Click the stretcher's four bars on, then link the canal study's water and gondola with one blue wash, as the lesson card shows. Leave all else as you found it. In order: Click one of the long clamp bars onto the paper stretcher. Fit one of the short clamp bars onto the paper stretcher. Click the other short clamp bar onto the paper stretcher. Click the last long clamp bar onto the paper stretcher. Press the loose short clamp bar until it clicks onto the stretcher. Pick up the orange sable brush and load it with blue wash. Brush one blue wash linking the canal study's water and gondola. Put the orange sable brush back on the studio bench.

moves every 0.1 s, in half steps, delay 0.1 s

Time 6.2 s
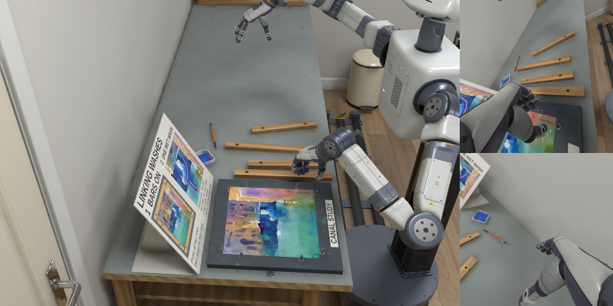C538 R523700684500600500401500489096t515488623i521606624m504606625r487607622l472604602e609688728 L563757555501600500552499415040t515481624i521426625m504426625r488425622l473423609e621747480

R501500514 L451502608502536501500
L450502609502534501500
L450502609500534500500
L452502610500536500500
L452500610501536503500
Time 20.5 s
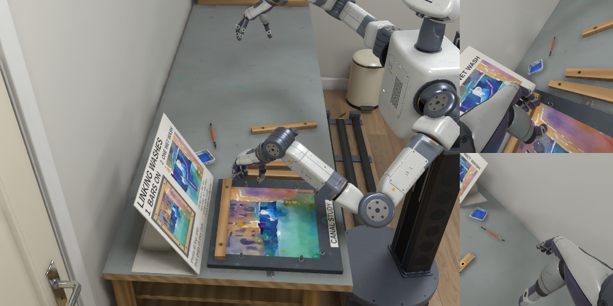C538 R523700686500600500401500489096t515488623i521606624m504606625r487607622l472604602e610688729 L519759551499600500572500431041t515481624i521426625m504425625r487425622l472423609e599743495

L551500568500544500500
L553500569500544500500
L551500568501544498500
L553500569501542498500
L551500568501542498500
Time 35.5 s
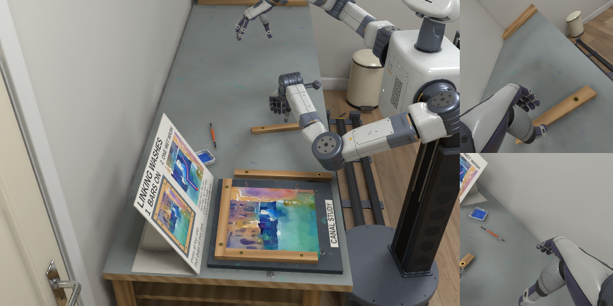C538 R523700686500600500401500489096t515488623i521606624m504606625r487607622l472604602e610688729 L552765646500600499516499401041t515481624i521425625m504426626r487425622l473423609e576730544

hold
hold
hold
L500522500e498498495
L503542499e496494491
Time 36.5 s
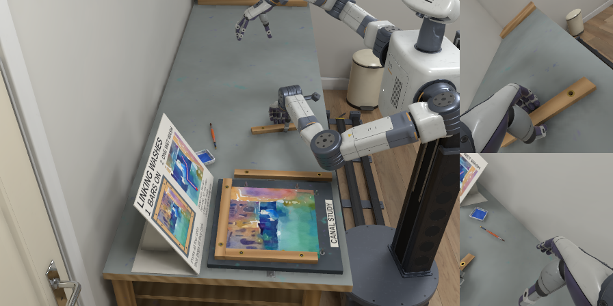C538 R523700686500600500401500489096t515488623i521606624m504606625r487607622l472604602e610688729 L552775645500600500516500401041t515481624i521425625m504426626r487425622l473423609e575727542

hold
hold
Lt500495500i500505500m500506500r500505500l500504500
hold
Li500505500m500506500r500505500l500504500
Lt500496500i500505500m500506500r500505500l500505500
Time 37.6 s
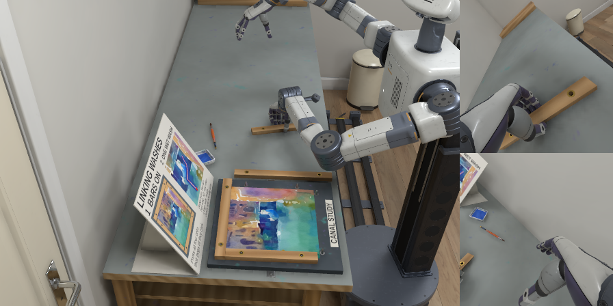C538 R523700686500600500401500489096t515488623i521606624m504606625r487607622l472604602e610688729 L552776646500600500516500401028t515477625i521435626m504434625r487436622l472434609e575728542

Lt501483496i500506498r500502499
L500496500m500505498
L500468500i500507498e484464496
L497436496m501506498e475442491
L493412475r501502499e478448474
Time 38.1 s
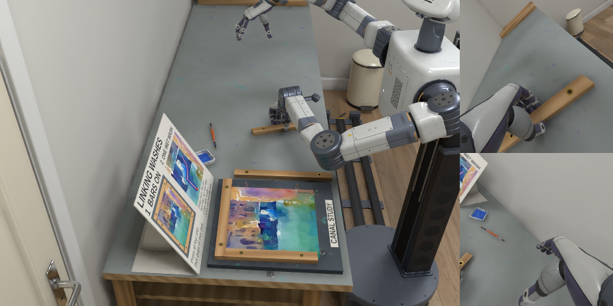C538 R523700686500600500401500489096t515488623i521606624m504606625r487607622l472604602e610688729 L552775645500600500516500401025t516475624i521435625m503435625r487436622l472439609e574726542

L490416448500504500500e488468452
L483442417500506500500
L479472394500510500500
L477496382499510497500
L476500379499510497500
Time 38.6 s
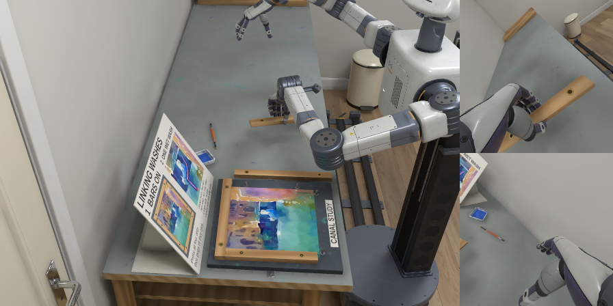C538 R523700686500600500401500489096t515488623i521606624m504606625r487607622l472604602e610688729 L549759631499600500513500401025t516475624i521435625m504435625r488436621l472439609e571718528

L475502381500510500500
L475502381500510500500
L475502381500510500500e530494414
L475500381498510499500
L475500381498510499500
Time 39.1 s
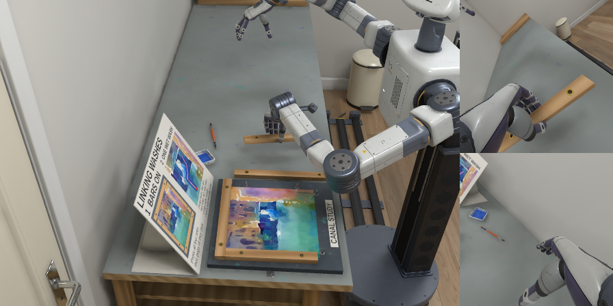C538 R523700686500600500401500489096t515488623i521606624m504606625r487607622l472604602e610688729 L543759599500600500503500400025t516475624i521435625m504435625r488436621l472439609e579718501

L475500381498510499500
L475502381498510499500t499485496r500501500
L477502382500510500500
L477502382501510498500
L477506386499510497500e529488457
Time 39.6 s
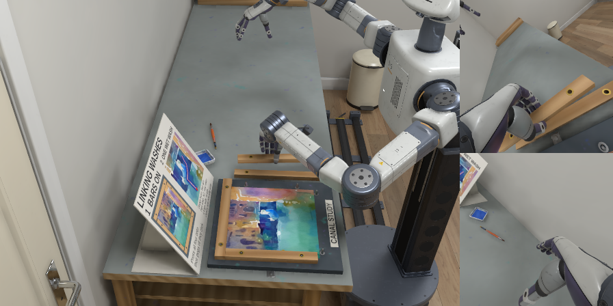C538 R523700686500600500401500489096t515488623i521606624m504606625r487607622l472604602e610688729 L538759574500600500496500400025t516475624i521435625m504435625r488436622l472439609e587718489

L481524416498508499500
L488542447
L497536477
hold
hold
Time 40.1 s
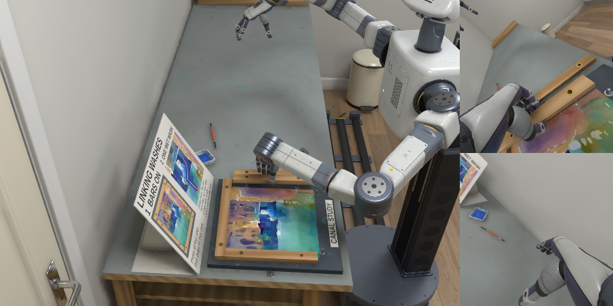C538 R523700686500600500401500489096t515488623i521606624m504606625r487607622l472604602e610688729 L534765555500600500491500400025t516475624i521435625m504435625r488435622l472439609e592719482

hold
L500502504502504501500
L499504506
L499506506502504501500
L501508503
L502512501
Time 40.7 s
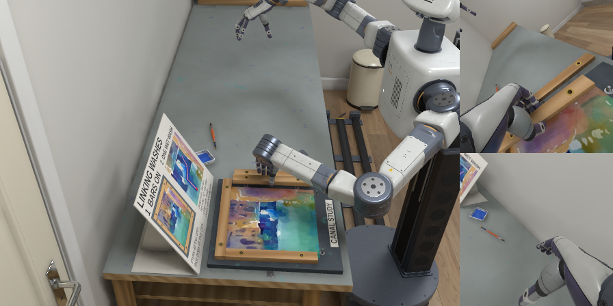C538 R523700686500600500401500489096t515488623i521606624m504606625r487607622l472604602e610688729 L534766556500600501488501401025t516475624i521435625m504435625r488435622l472439609e592719483

L500514500
L500510500t498485496m500506498r500503499
hold
hold
L500500500
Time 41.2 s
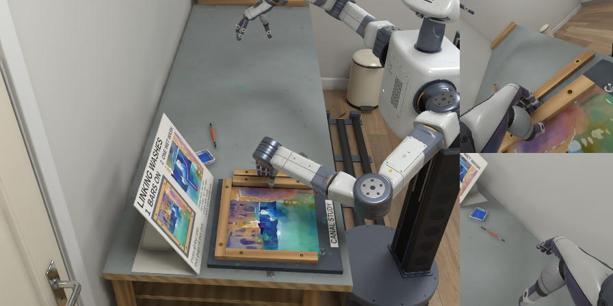C538 R523700686500600500401500489096t515488623i521606624m504606625r487607622l472604602e610688729 L534769556499600501488501401025t515475624i521435625m504435625r487436622l472439609e592720483

hold
L500502500t500475493i500512497m500509497r501504499
L498506499t502462484i499519493m500512495r501505498
L497510501t503459482i499521492m501513494r501506498
L497512501i499522492m501514494l500501500
L500512500
L502512501
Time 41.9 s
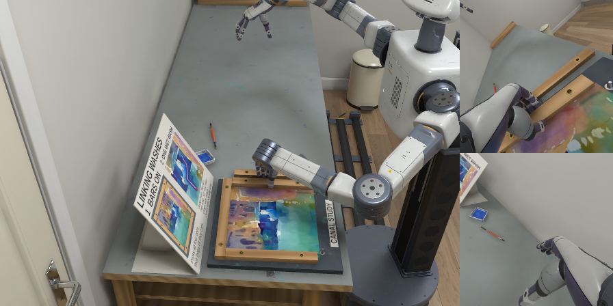C538 R523700686500600500401500489096t515488623i521606624m504606625r487607622l472604602e610688729 L534771556500600501488501401024t516474624i520435625m504436625r488436621l472439609e592721484

L500512500
L500516500
L500520500
L500524500
L500528500
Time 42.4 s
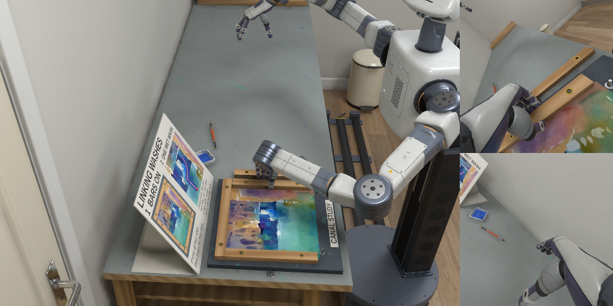C538 R523700686500600500401500489096t515488623i521606624m504606625r487607622l472604602e610688729 L534771556499600501488501401024t516474624i520435625m504436625r488436621l472440609e592722484

L500532500t504459481i500523491m500513495
L496502500500500500500
L498500499
hold
L500502500
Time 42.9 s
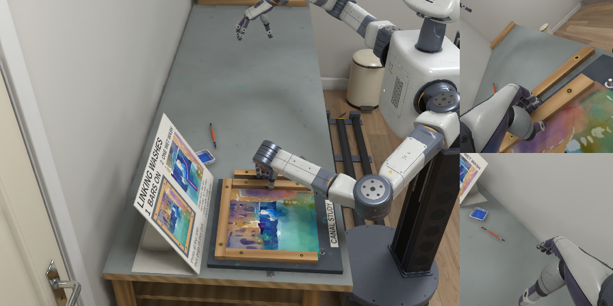C538 R523701686500600500401500489096t515488623i521606624m504606625r487607622l472604602e610688729 L533772556499600501488501401024t517474624i522436625m503436625r488437621l472440609e593722484

hold
hold
L502498501499500497500
L502494501
hold
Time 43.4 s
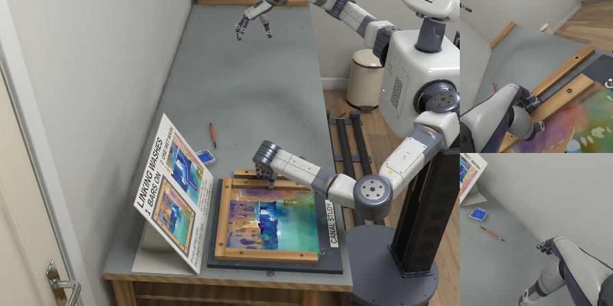C538 R523700686500600500401500489096t515488623i521606624m504606625r487607622l472604602e610688729 L534772556499600501488501401024t516474624i522435625m503436625r488436621l472440609e592722484

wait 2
L502498501t501478494i499512497m501507498r500502499
Lt501500500i500501500m500501500r500501500
Lt500502500i500498500m500498500r500498500l500498500
Lt500503500i500496500m500496500r500496500l500495500
Lt500507499i500490499m500490499r500489500l499486500
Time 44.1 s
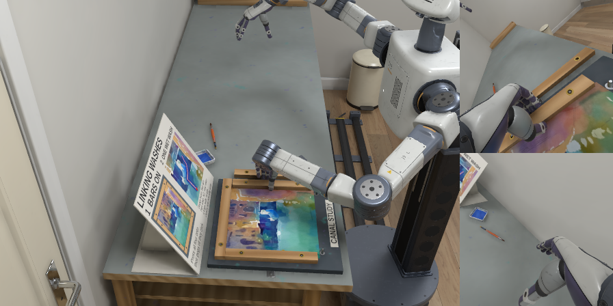C538 R523700686500600500401500489096t515488623i521606624m504606625r487607622l472604602e610688729 L534771556500600501488501401029t516478625i522434626m503434626r488435621l472439609e592722484

Lt499506500i500492500r500491500l500486500
L500496500t499503500
L500488500t499497500i499501500m501501500r499500500l501498500
L500466500
L503444506r500501500
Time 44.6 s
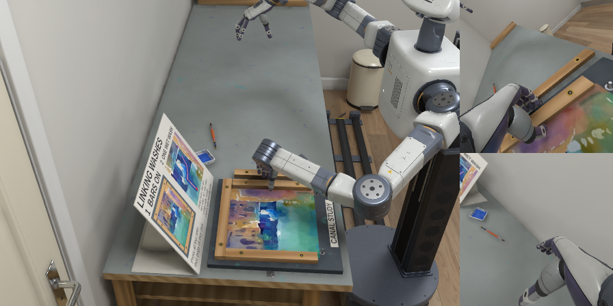C538 R523700686500600500401500489096t515488623i521606624m504606625r487607622l472604602e610688729 L534769556500600501488501401039t515480624i521427625m504427625r487426621l473425609e592721484

L519438531500496500500
L537450557500494500500
L550478579498494499500e492494507
L552502580498494499500e489502515
L539530561e494514515
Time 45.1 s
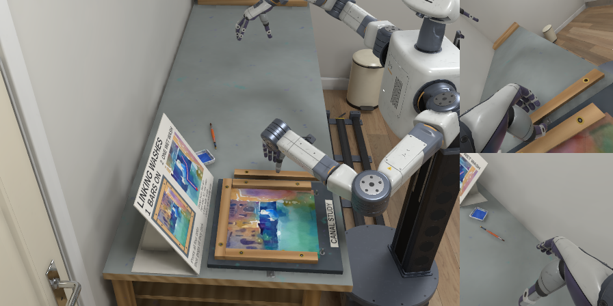C538 R523700686500600500401500489096t515488623i521606624m504606625r487607622l472604602e610688729 L541759568500600500491500400037t515479624i521427625m504428625r488427621l473425610e591718484

L523544533
L508538511500498500500
hold
hold
hold
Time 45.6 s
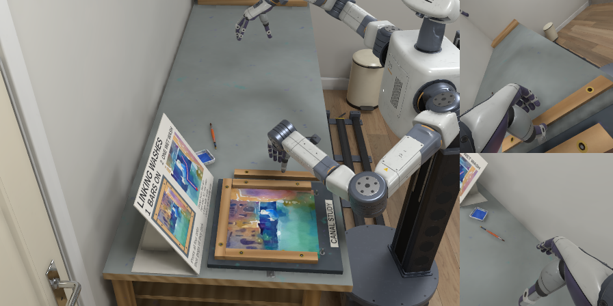C538 R523700686500600500401500489096t515488623i521606624m504606625r487607622l472604602e610688729 L545766574500600500494500400037t515479624i521427625m504428625r488427621l473425610e590721486

L500522500
L500544500
L500548500
L500534500
L500522500
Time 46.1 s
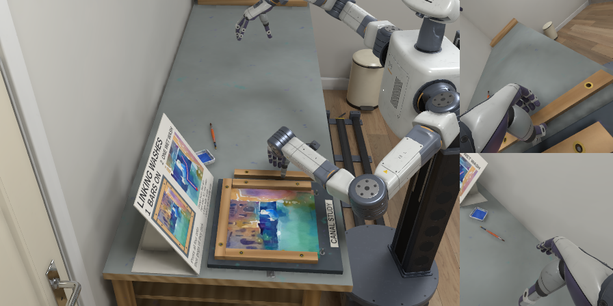C538 R523700686500600500401500489096t515488623i521606624m504606625r487607622l472604602e610688729 L545773574500600500494500400037t515479624i521427625m504428625r488427621l473425610e591724487

L503520499
hold
L500506500
hold
Lt500496500i500504500m500504500r500505500l500504500
hold
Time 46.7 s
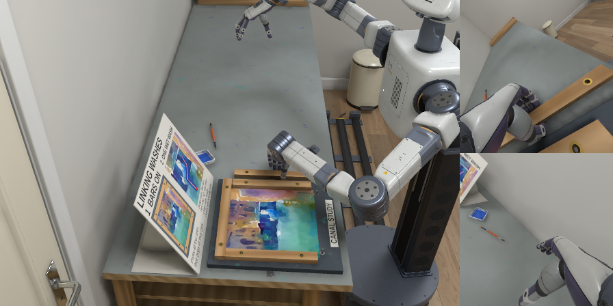C538 R523700686500600500401500489096t515488623i521606624m504606625r487607622l472604602e610688729 L545776574500600500494500400037t515479624i521427625m504428625r488427621l473425610e592726487

Lt500496500i500504500m500504500r500505500l500504500
Lt500496500i500504500m500504500r500505500l500505500
Lt500496500i500504500m500504500r500505500l500505500
Lt500501500i500504500m500499500r499500500l500505500
Lt500496499i500501500m499500500r500501500
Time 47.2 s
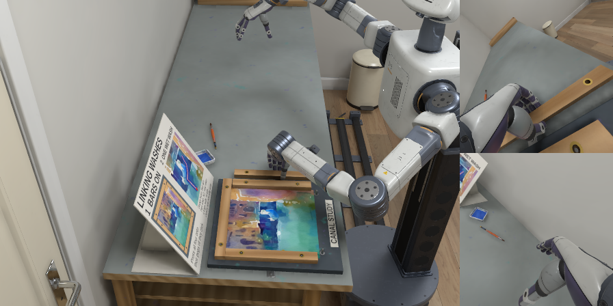C538 R523700686500600500401500489096t515488623i521606624m504606625r487607622l472604602e610688729 L545776574500600500494500400028t515476625i521433625m504433625r488434622l472433610e592726487

Lt500490498i500502499m500501499
Lt501484496i500505498m500504499r500502499
Li500506498r500503499
L500482500i500507498m500504499l500501500
L500452500
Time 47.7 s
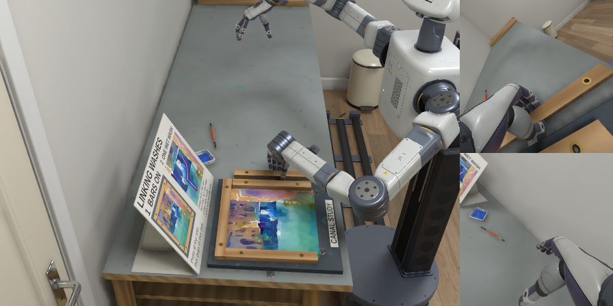C538 R523700686500600500401500489096t515488623i521606624m504606625r487607622l472604602e610688729 L545776574500600500494500400026t516474624i521433625m504433625r487434622l472436610e592726487

L502424492500494500500i500508498m500504499
L508414477500484500500e509456464
L515428460500472500500
L519456451500464500500
L521482446501460498500
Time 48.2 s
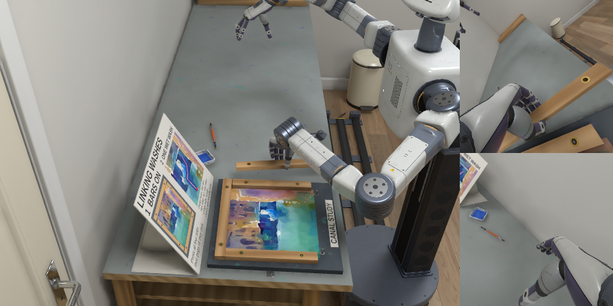C538 R523700686500600500401500489096t515488623i521606624m504606625r487607622l472604602e610688729 L547760569500600500506500400026t516474624i521433625m504433625r487434622l472436610e593719481

L521496446501460498500
L521500446500458500500
L521500447500458500500
L521500446500460500500
L521500446500460500500
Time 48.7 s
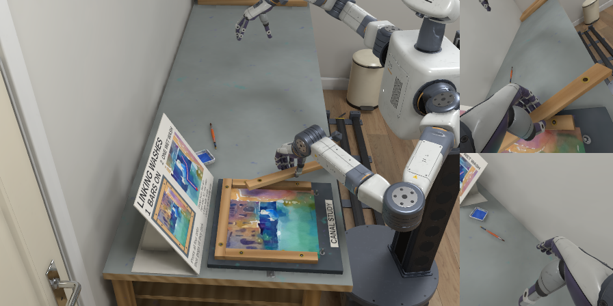C538 R523700686500600500401500489096t515488623i521606624m504606625r487607622l472604602e610688729 L552759556500600500540500408026t516474624i521433625m504433625r487434622l472436610e607716469

L521500446500460500500
L521500446500460500500
L520500445500460500500
L520500445500458500500t499487497
L521500446500458500500
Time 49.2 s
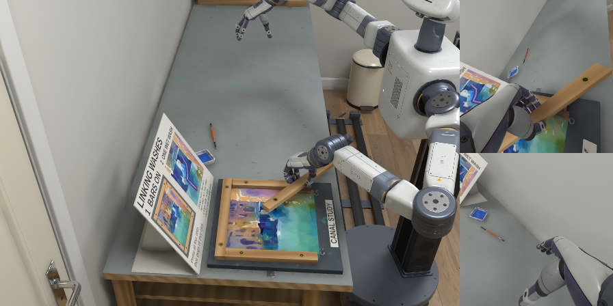C538 R523700686500600500401500489096t515488623i521606624m504606625r487607622l472604602e610688729 L557759541500600500571500429026t516474624i521433625m504433625r487434622l472436610e625711458

L521500446498460499500
L521500446498460499500
L521500446500460500500
L521500446500458500500
L521500446500458500500
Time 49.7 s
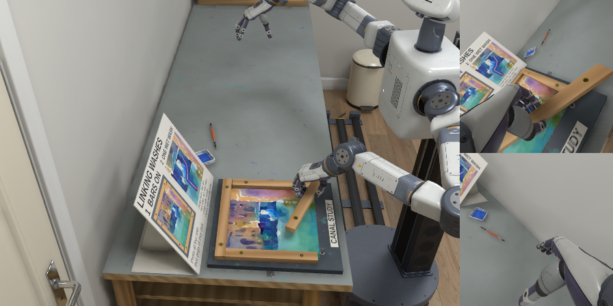C538 R523700686500600500401500489096t515488623i521606624m504606625r487607622l472604602e610688729 L562759529500600500589500454026t516474624i521433625m504433625r487434622l472436610e636706455

L521502446500458500500
L521506446500460500500
L519516451498466499500
L513534464498474499500
L509538480500484500500
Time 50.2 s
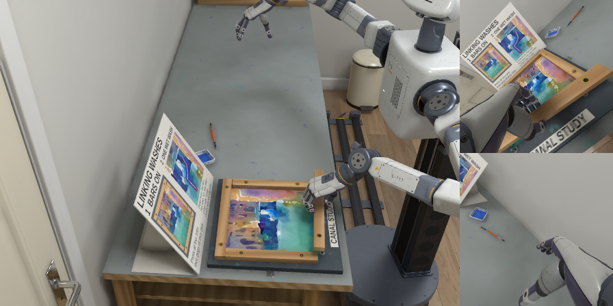C538 R523700686500600500401500489096t515488623i521606624m504606625r487607622l472604602e610688729 L567761517500600500599500485026t516474624i521433625m504433625r487434622l472436610e647700452

L504526493
L501508498
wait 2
L500500500
L500502500499500502500
L502506501
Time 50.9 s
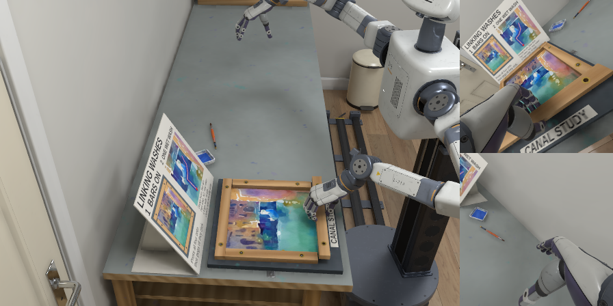C538 R523700686500600500401500489096t515488623i521606624m504606625r487607622l472604602e610688729 L568765515500600500599500490026t516474624i521433625m504433625r487434622l472436610e648700452

L502508501
L502512501
L500514500
L500510500
hold
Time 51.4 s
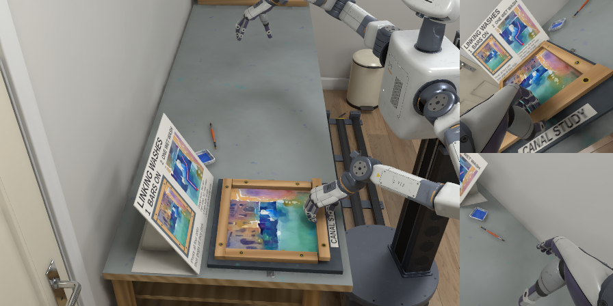C538 R523700686500600500401500489096t515488623i521606624m504606625r487607622l472604602e610688729 L568768515499600500599501490026t516474624i521433625m504433625r487434622l472436610e648702453

hold
L500500500t499482495i499509498m501505498
L500504500t501470489i499516495m501509497r501505499
L498510499t502461483i499521493m501512496r501506498
L498512499i499521492m500512495
L500512500t503461482i499522492m500513495l500501500
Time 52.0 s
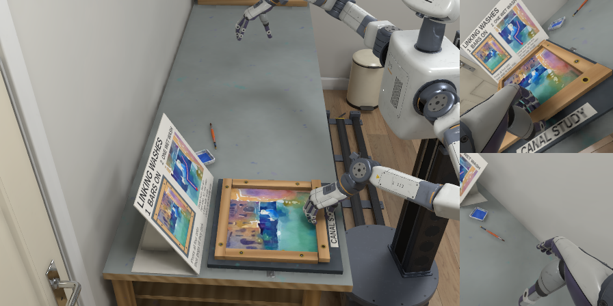C538 R523700686500600500401500489096t515488623i521606624m504606625r487607622l472604602e610688729 L568769515499600500599501490024t516473624i521434625m504434625r488434622l472436610e648702453

L500512500
L500512500
L498512499
L498516499
L498520499
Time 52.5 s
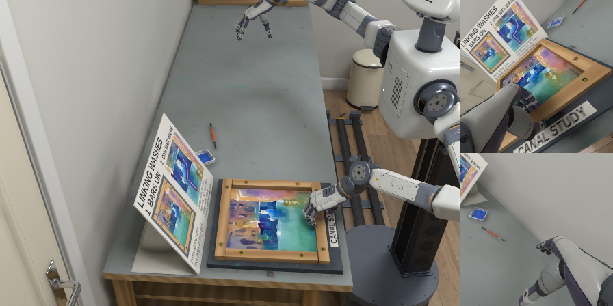C538 R523700686500600500401500489096t515488623i521606624m504606625r487607622l472604602e610688729 L568771515499600500599501489024t515473624i520434625m504434625r488434621l472437610e647703453

L498524499
L498528499t505460481m501511496r500505499
L497502498500500500500
hold
L497500498
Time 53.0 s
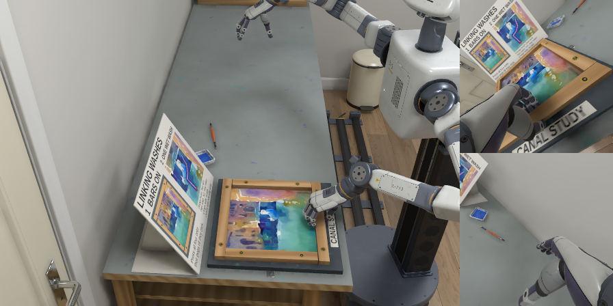C538 R523700686500600500401500489096t515488623i521606624m504606625r487607622l472604602e610688729 L568772515499600500599501489024t515473624i519434625m504434625r487435622l472437610e648703453

L498500499500498500500
hold
hold
L498496499
L498492499
L498492499
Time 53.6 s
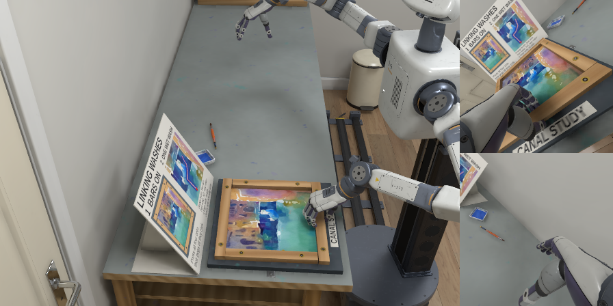C538 R523700686500600500401500489096t515488623i521606624m504606625r487607622l472604602e610688729 L568772515499600500599501490024t516473624i520434625m504434625r487435622l472437610e648703453

hold
hold
L498496499500500500500t502478493i500511497m500506498r500503499
L498498499t500501500i500501500m500501500r500501500
Lt500502500i500498500m500498500r500498500l500498500
Lt500503500i500496500m500496500r500495500l500495500
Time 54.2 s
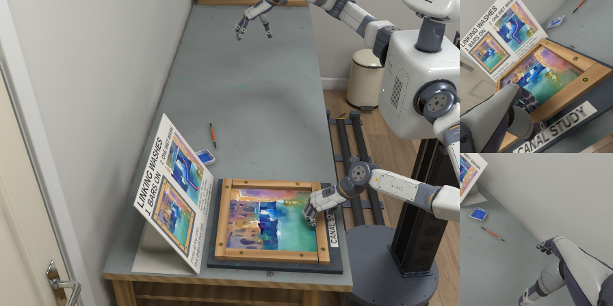C538 R523700686500600500401500489096t515488623i521606624m504606625r487607622l472604602e610688729 L568772515499600500599501489028t516476624i520433625m504434625r487434622l472437610e648703453

Lt500508500i500491500m500491500r500490500l500489500
L500498500t499507500i501493500m500493500r500492500l500489500
L502494501t499504500i501497500l500491500
L502486501t500499500r500499500
L500462500500502500500t500498500
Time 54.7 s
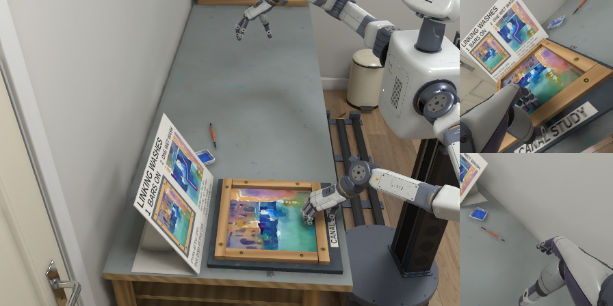C538 R523700686500600500401500489096t515488623i521606624m504606625r487607622l472604602e610688729 L568770515499600500599501489042t515482624i521426625m504425625r487425622l472423610e648702453

L494440494500506500500
L484438484498518499500
L474452476501530498500
L467474470501538498500
L463488468500540500500
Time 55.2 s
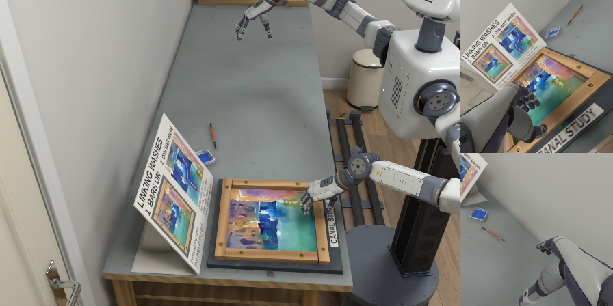C538 R523700686500600500401500489096t515488623i521606624m504606625r487607622l472604602e610688729 L564759512500600500597500476040t515481624i521426625m504425625r487425622l472423610e650698452

L464498466500540500500
L464498466500540500500
L465500469500542500500
L465500469500542500500
L465500469500542500500
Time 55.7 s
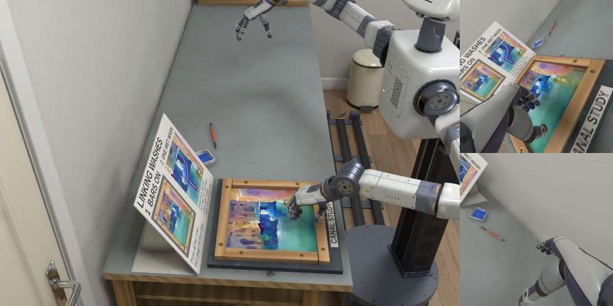C538 R523700686500600500401500489096t515488623i521606624m504606625r487607622l472604602e610688729 L556758504500600500584500445040t515481624i521426625m504425625r487425622l472423610e648698452

L465498469500540500500
L465498469500540500500
L465500469500540500500
L465500469500542500500
L465500469500542500500
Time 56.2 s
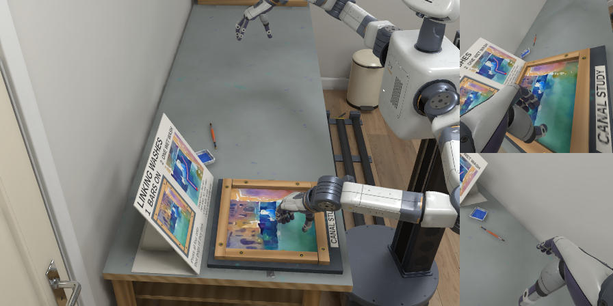C538 R523700686500600500401500489096t515488623i521606624m504606625r487607622l472604602e610688729 L547758496500600501561500421040t515481624i521426625m504425625r487425622l472423610e639704454

L465500469500540500500e440516517
L465498469500540500500
L463498468500540500500
L465500469498542499500
L465500469498540499500
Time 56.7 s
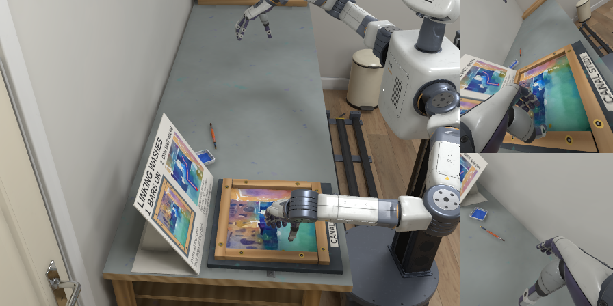C538 R523700686500600500401500489096t515488623i521606624m504606625r487607622l472604602e610688729 L539758489500600501530501405040t515481624i521426625m504425625r487425622l472423610e625709458

L465500469498540499500
L465500469500540500500
L466506471500538500500
L473520475498532499500
L482532483498522499500
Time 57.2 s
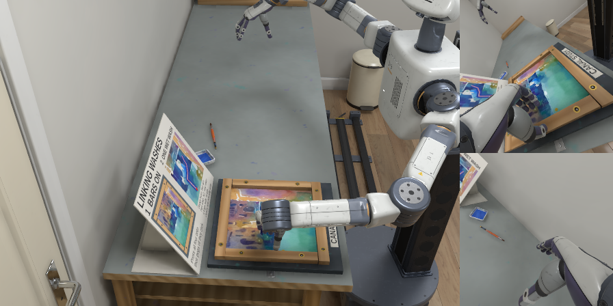C538 R523700686500600500401500489096t515488623i521606624m504606625r487607622l472604602e610688729 L530759481501600501495501400040t515481624i521426625m504425625r487425622l472423610e603710469

L492528491497512501500
hold
hold
L500500500500500500500
hold
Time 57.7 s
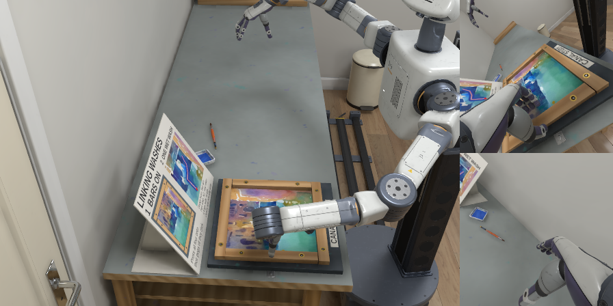C538 R523700686500600500401500489096t515488623i521606624m504606625r487607622l472604602e610688729 L529762479500600500490500400040t515481624i521426625m504425625r487425622l472423610e600711472

hold
hold
L500518500
L500536500
L500542500
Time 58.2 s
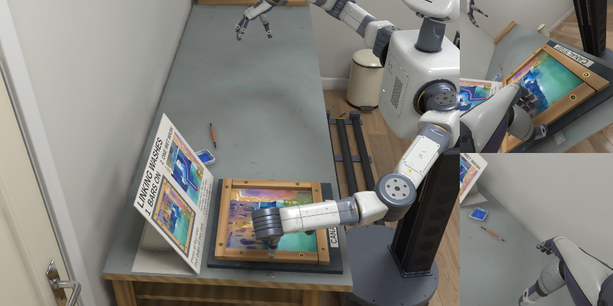C538 R523700686500600500401500489096t515488623i521606624m504606625r487607622l472604602e610688729 L529764479500600501490501400040t515481624i521426625m504425625r487425622l472423610e600711472

L500532500
L500522500
L500518500
hold
hold
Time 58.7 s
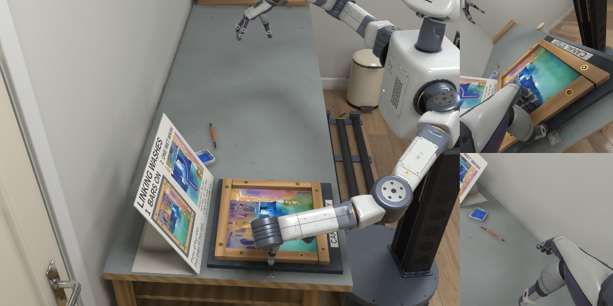C538 R523700686500600500401500489096t515488623i521606624m504606625r487607622l472604602e610688729 L529771479500600501490501401040t515481624i521426625m504425625r487425622l472423610e599714474

hold
Lt500495500i500504500m500505500r500506500l500503500
hold
Lt500495500i500504500m500505500r500506500l500503500
Lt500496500i500504500m500505500r500506500l500504500
Lt500496500i500504500m500505500r500506500
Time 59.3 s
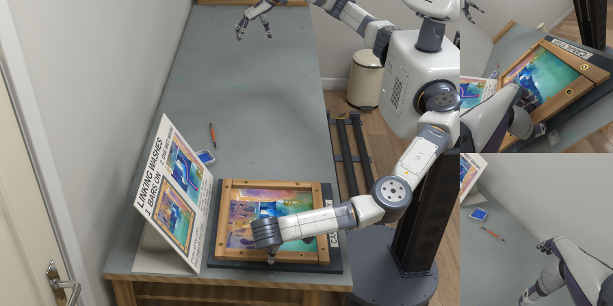C538 R523700686500600500401500489096t515488623i521606624m504606625r487607622l472604602e610688729 L529771479500600501490501401031t515476624i521430625m504430625r487431622l472426610e599714474

Lt500501500i500504500m500505500r500506500l500504500
Lt500498500i500501500m500501500r500502499l500507500
Lt500491498i500502499m500501499r500502499
Lt501484497i500504499m500501499r500502499
Lt501484496i500506499m500503499
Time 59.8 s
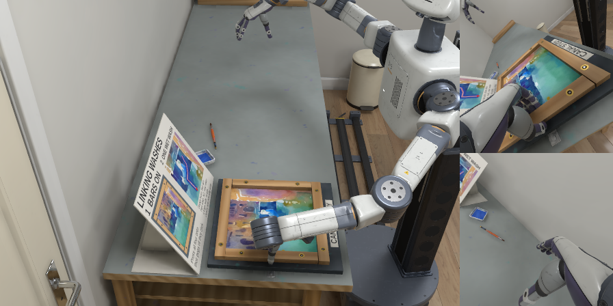C538 R523700686500600500401500489096t515488623i521606624m504606625r487607622l472604602e610688729 L529771480500600500490501401027t515476625i521433625m504434626r487435622l472434610e599714474

L500498500t501485496i500507498m500505498r501503499l501502499
L500494500i500508498
L499490502
L500486500m500505499
L500488500
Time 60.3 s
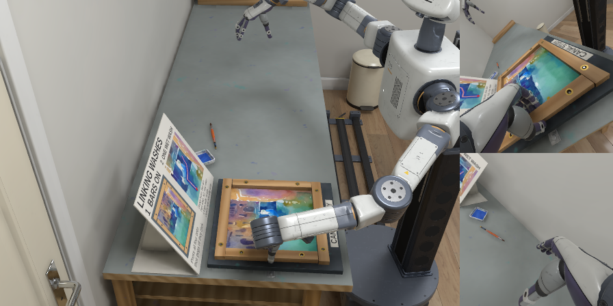C538 R523700686500600500401500489096t515488623i521606624m504606625r487607622l472604602e610688729 L529770479500600501490501401025t516474624i521433625m504434625r488434622l473437609e599714474

hold
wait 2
Lt501481495i500509498m500506498
L500504500t503469488i499516495m500509496r500505499
L500510500500502500500t504460481i499521492m501512495r500506498
L500512500t504460481
